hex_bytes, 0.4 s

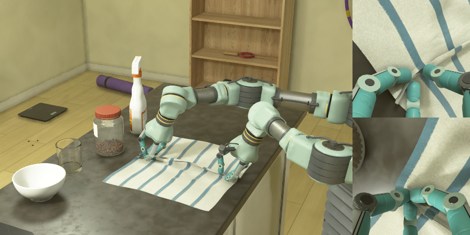R -96 820 1617, -37 91 20, 80 42 -43, 1, tips 0 -9 144, 8 2 143, -9 4 143. L 160 819 1479, -38 90 20, -79 -43 43, 15, tips 0 26 147, 10 -3 146, -11 -3 145. Camera 833, 0 39 92, 100 0 0

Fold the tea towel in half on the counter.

80582481B800800800FFF8008008008008008008008008008027DA816800800800FFF8007837C974486B79D8B286379E
